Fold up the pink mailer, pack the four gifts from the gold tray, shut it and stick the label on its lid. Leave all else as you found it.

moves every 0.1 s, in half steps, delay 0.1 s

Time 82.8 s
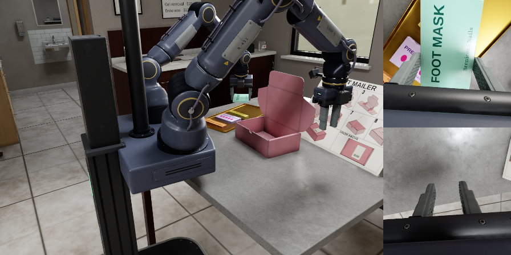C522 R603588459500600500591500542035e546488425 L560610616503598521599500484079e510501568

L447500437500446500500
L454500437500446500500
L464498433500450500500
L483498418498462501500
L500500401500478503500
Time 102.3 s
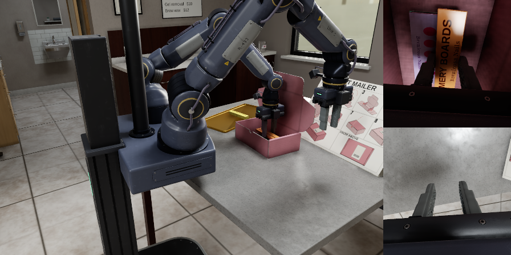C522 R603588459500600500591500542035e546488425 L578627536500600500591500541034e525510527

hold
hold
L498498501
hold
L498490501
L498452501
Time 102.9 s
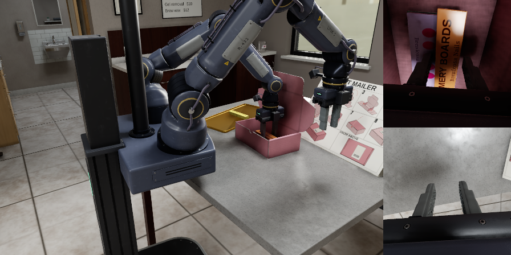C522 R603588459500600500591500542035e546488425 L578629536500600501591500540047e526512527

L497414505
L480406532
L461428565
L445462596
L434484614
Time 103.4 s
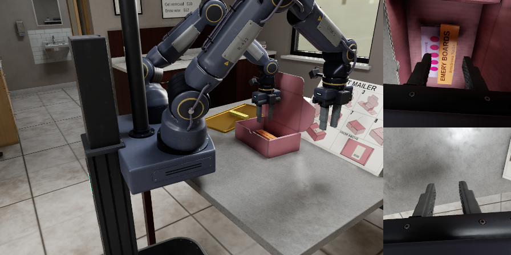C522 R603588459500600500591500542035e546488425 L574611545500600501591499540047e518500530

L429498620
L429500623
L430500625
L433500622
L440500627
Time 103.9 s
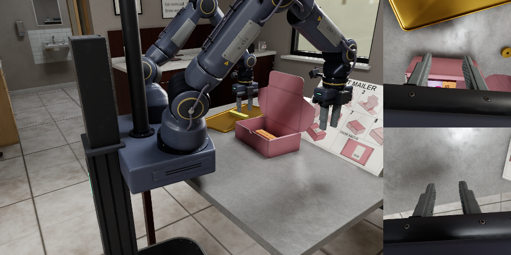C522 R603588459500600500591500542035e546488425 L556610576500600501591500540047e511493549

L454504628500498500500
L494512629500488500500
L537520621500476500500
L569526612500472500500
L576526598500474500500
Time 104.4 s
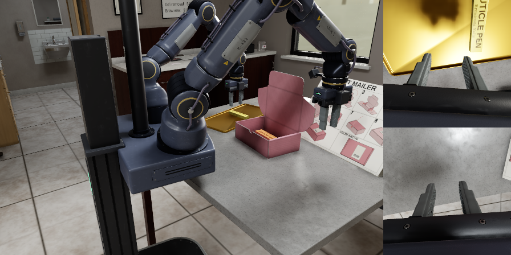C522 R603588459500600500591500542035e546488425 L555614608500600500587500550047e510500567

L553516560502482499500
L522506523502492499500
hold
hold
hold
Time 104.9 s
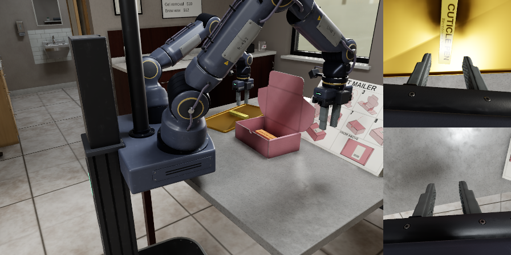C522 R603588459500600500591500542035e545487425 L563617618500600500581500559047e516514573

hold
L499498498
L500498497
hold
hold
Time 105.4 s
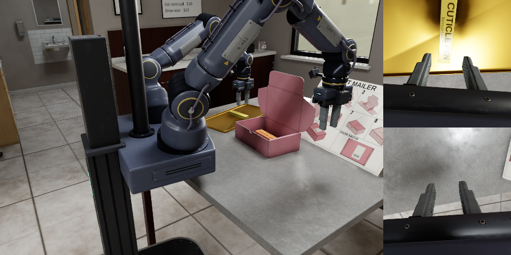C522 R603588459500600500591500542035e546488425 L564617618500600500581500559047e516514573

hold
L486528512
L475558524
L474570525
L483558517
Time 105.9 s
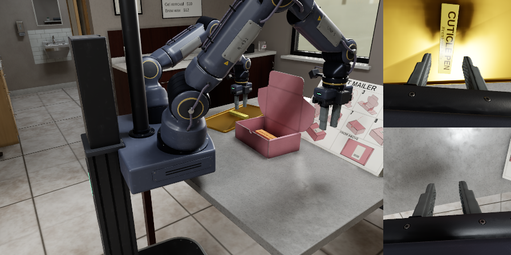C522 R603588459500600500591500542035e546488425 L561624621500600500581500559047e517517575

L491546508
L494538502500500500476
L497522500
hold
hold
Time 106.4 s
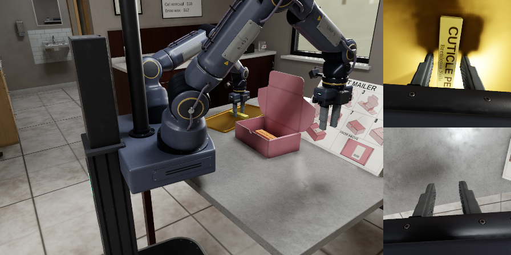C522 R603588459500600500591500542035e545488425 L559634623500600500581500559033e518525579

hold
hold
L499494498
L499468498
L497436500
L495408497
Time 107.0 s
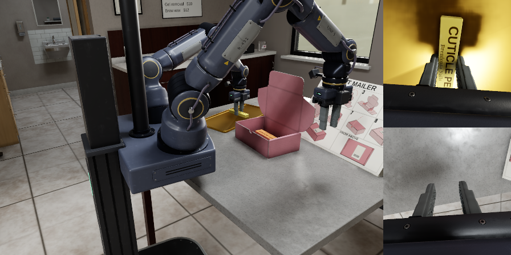C522 R603588459500600500591500542035e545488425 L560630623500600500581500559025e518523579

L488400486
L471414459500508500500
L452442431500516500500
L437468410500520500500
L433488399500520500500
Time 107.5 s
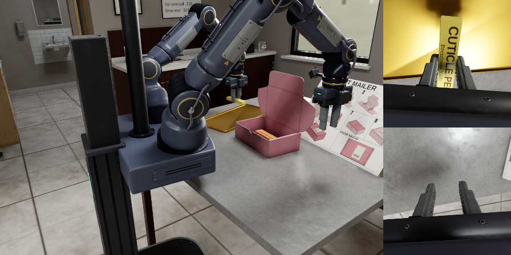C522 R603588459500600500591500542035e546488425 L553611613500600500585499553025e510504571

L447498391498518501500
L464500381498518501500
L497500379
L522500384
L541500384
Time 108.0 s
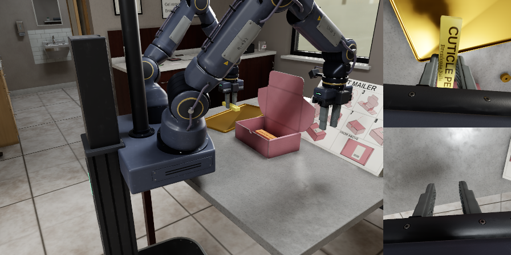C522 R603588459500600500591500542035e546488425 L545610584500600500591500541025e504490558

L546498387
L548498386
L549498385
L551498386
L549500385
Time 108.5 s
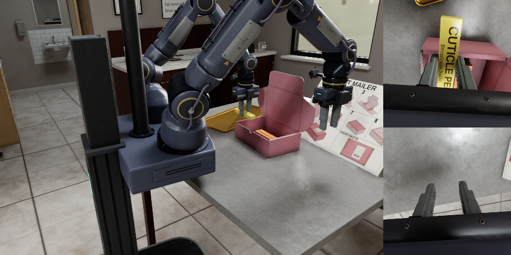C522 R603588459500600500591500542035e546488425 L557610554500600500591500541025e509491540

L549500388
L546498393e516522442
L528498434
L509498474
hold
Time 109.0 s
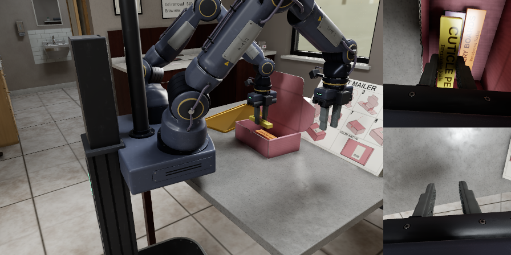C522 R603588459500600500591500542035e546488425 L568610531500600500591500541025e513495524

hold
hold
hold
L495500504
hold
hold
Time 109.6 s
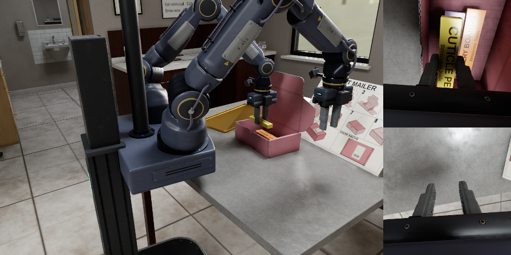C522 R603588459500600500591500542035e546488425 L568610531500600500591500541025e513495524

hold
L498530501
L498562501500502500500
L497576503
L497570500
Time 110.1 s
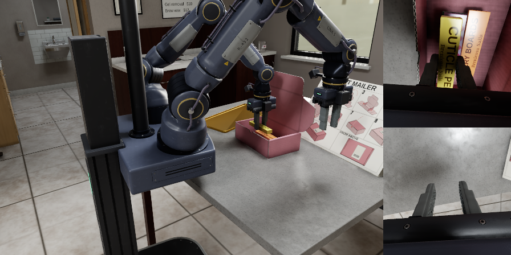C522 R603588459500600500591500542035e546488425 L568618531500600500591500540025e517498524

L497552500
L497534500500500500513
L498516501
hold
hold
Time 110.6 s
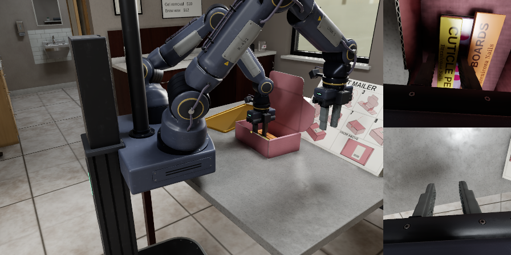C522 R603588459500600500591500542035e545488425 L568629531499600500591501540038e523506524

L497490500
L497454500
L498414501500502497497
L496402508500510497500
L492418515500522500500
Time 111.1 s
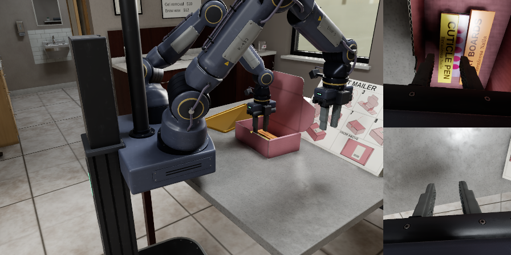C522 R603588459500600500591500542035e546488425 L568617531501600500592499539038e518501524

L491446518500540503500
L494462518500554500500
L493474519500560500500
L491474523500562500500
L489476525500562500500
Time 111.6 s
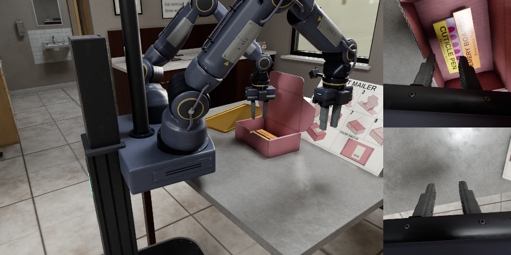C522 R603588459500600500591500542035e546488425 L566606536500600500600500499035e511492531

L489474525500562500500
L491476523500562500500
L491474523500562500500
L491476523500562500500
L491476523500562500500
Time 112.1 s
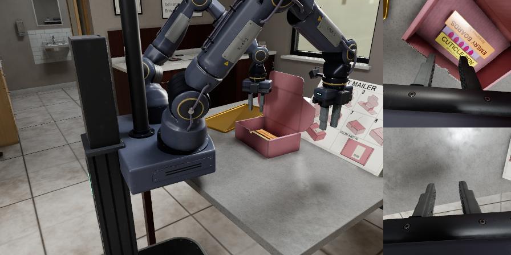C522 R603588459500600500591500542035e546488425 L565599542500600500584500446035e506488541

L492476525500562500500
L492476528500562500500
L495476528500562500500
L493476529500562500500
L495476531499562498500
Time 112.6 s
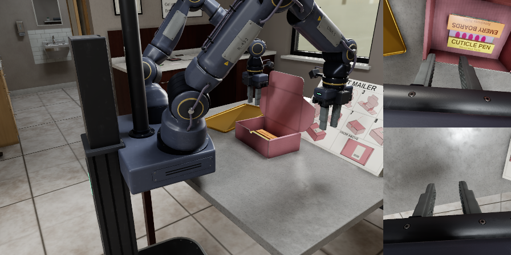C522 R603588459500600500591500542035e546488425 L563593548500600500543500410035e502486551

L494474534499562498500
L497474537499560498500
R499496508 L497476537499560498500
R514484548501500502500 L498476538499562498500
R529472593503500503500 L498476538499562498500
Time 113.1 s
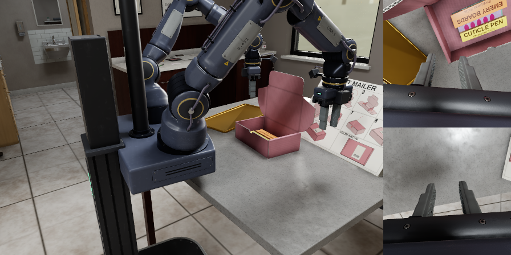C522 R604588460500600500591500542035e546488425 L563587557501600498490498400035e497486560

R537466621504500505500 L500476540497564497500
R535466622504502505500 L498478538497562497500
R531466623504502505500 L497476537499562498500
R521472621 L499476535499562498500
R498486612501500502500 L502478533499562498500
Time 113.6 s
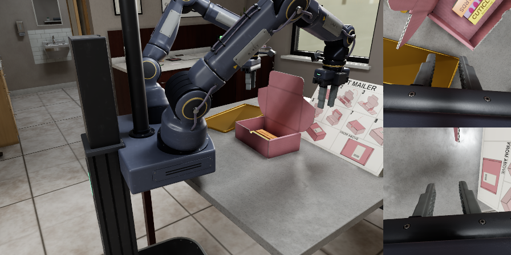C522 R613579490496600503591502541035e556495440 L563582567501600496439497421035e492487568

R476498599 L504482533499562498500
R475502560 L514484532499556498500
R488500523 L528486534499546498500
L560496533499528498500
L581506528
